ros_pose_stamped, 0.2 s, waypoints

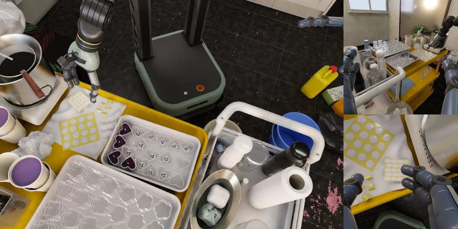R 383 -557 892, 7 -47 -88, -85 -48 19, 58, tips 0 -67 145, 12 8 147, -12 8 147. L 626 38 1087, 9 -99 -7, -100 -9 -1, 126, tips 0 75 145, 12 -74 147, -12 -74 147. Camera 854 -482 1523, -39 21 -90, 39 92 5
right_pose: {position: {x: 0.3826, y: -0.5568, z: 0.8916}, orientation: {x: 0.848, y: -0.469, z: 0.151, w: 0.193}}
right_gripper: {position: 0.0581}
right_thumb: {thumb_x: 0.0000, thumb_y: -0.0669, thumb_z: 0.1452}
right_index: {index_x: 0.0115, index_y: 0.0083, index_z: 0.1465}
right_middle: {middle_x: -0.0115, middle_y: 0.0083, middle_z: 0.1465}
left_pose: {position: {x: 0.6259, y: 0.0380, z: 1.0875}, orientation: {x: 0.537, y: -0.497, z: 0.506, w: 0.457}}
left_gripper: {position: 0.1261}
left_thumb: {thumb_x: 0.0000, thumb_y: 0.0752, thumb_z: 0.1454}
left_index: {index_x: 0.0115, index_y: -0.0741, index_z: 0.1465}
left_middle: {middle_x: -0.0115, middle_y: -0.0741, middle_z: 0.1465}

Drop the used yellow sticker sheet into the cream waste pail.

right_pose: {position: {x: 0.3643, y: -0.5600, z: 0.8827}, orientation: {x: 0.831, y: -0.501, z: 0.135, w: 0.200}}
right_gripper: {position: 0.0582}
right_thumb: {thumb_x: 0.0000, thumb_y: -0.0671, thumb_z: 0.1457}
right_index: {index_x: 0.0115, index_y: 0.0081, index_z: 0.1462}
right_middle: {middle_x: -0.0115, middle_y: 0.0081, middle_z: 0.1462}
left_pose: {position: {x: 0.6257, y: 0.0379, z: 1.0876}, orientation: {x: 0.536, y: -0.498, z: 0.506, w: 0.457}}
